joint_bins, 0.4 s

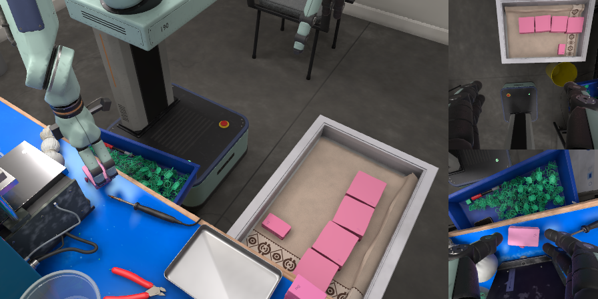R joints 44 25 -16 125 -19 17 -32, 281 -578 810, 0 0 -100, 96 -28 0, 80, tips 0 -52 177, 15 51 178, -15 51 178. L joints -42 50 -15 80 -26 72 105, 586 -84 1021, 0 0 -100, 0 -100 0, 152, tips 0 92 177, 15 -91 178, -15 -91 178. Torso joints 540. Camera 839 -847 1495, -36 53 -77, 83 56 0

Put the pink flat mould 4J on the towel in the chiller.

129 130 128 127 128 127 128 134 128 128 128 128 128 128 128 128 128 128 128 128 128 128 128 128 255 128 128 128 128 128 128 128 128 128 128
